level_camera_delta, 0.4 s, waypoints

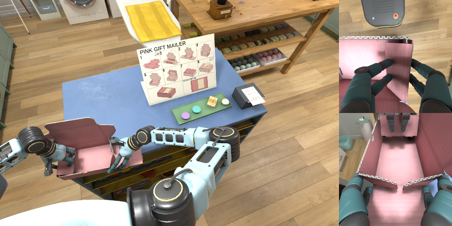R -242 799 299, -74 65 -16, -22 0 98, 112, tips 20 -71 129, 19 87 119, -19 69 130, -19 -60 131. L -429 775 265, 4 100 2, -98 4 -20, 31, tips 18 33 131, 19 -14 129, -19 -14 129, -19 33 131. Base. Camera 1627, 2 83 56, 100 -2 0

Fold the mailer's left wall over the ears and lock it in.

R500501501500500500500t500505502i500494504m500500501r500502500 L499516499499500504495t500499499i500504499m500503499r500495500 B500500500
